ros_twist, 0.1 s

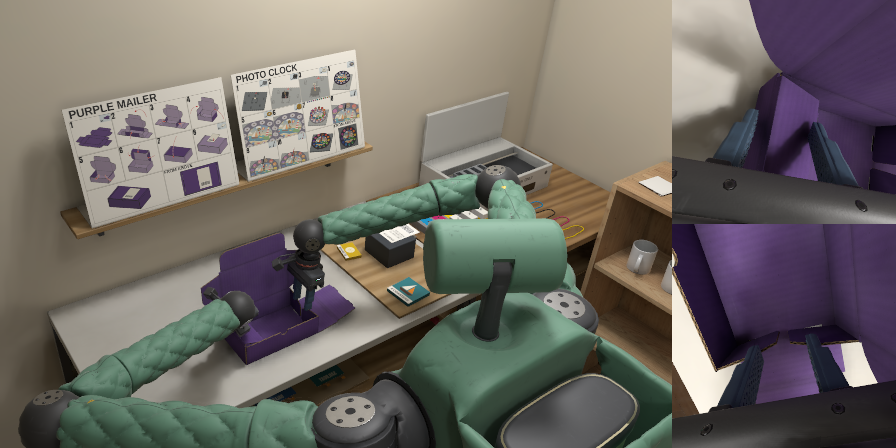R 755 -107 71, 1 9 -100, 100 0 1, 45. L 775 94 62, 57 -25 -78, 0 -95 30, 53. Base. Camera -456 705 1285, 67 -50 -55, -58 -81 4

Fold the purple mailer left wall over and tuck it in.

right_twist: {linear: {x: 0.000, y: 0.000, z: 0.000}, angular: {x: 0.00, y: 0.00, z: 0.00}}
right_gripper: {position: 0.047}
left_twist: {linear: {x: 0.005, y: -0.015, z: -0.059}, angular: {x: 0.79, y: -0.25, z: 0.06}}
left_gripper: {position: 0.047}
cmd_vel: {linear: {x: 0.000, y: 0.001}, angular: {z: 0.01}}
